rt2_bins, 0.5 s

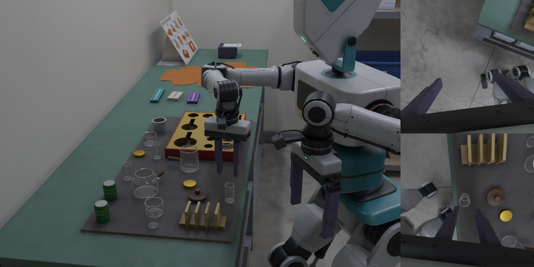R 411 -32 106, -1 -1 -100, 77 -64 0, 42. L 366 369 189, 0 0 -100, 0 -100 0, 128. Base. Camera 863 1138 802, -27 -87 -41, -95 31 -3

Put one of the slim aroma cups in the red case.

0 130 144 123 129 127 128 172 128 128 128 128 128 128 0 128 128 128
